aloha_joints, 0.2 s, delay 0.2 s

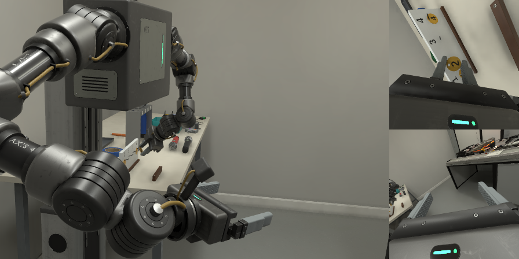R joints -21 68 7 96 -27 49 -127, 444 -436 1144, 53 84 -11, 83 -54 -14, 110. L joints -12 78 -68 108 -68 -35 -14, -106 576 918, -68 29 -67, 41 -61 -68, 34. Torso joints 932. Camera 506 -1072 1409, -22 95 -22, 97 23 5
[-0.206, 1.355, -1.191, 1.884, -1.185, -0.609, -0.237, 0.31, -0.373, 1.183, 0.123, 1.681, -0.465, 0.849, -2.210, 1.00, 0.932]

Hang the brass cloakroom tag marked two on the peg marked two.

[-0.060, 1.219, -1.325, 1.714, -1.389, -0.505, -0.264, 0.23, -0.376, 1.183, 0.127, 1.683, -0.465, 0.849, -2.208, 1.00, 0.931]
